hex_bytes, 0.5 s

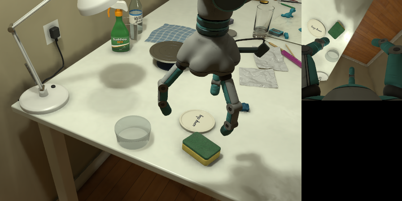R 113 422 546, -1 100 -1, -48 -1 -88, 138, tips 0 -84 179, 66 38 179, -66 38 179. Camera 660, 0 59 81, 100 0 0

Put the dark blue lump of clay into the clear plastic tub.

87420891A8008008007528008B07FE73578F7FE8C578F7FE
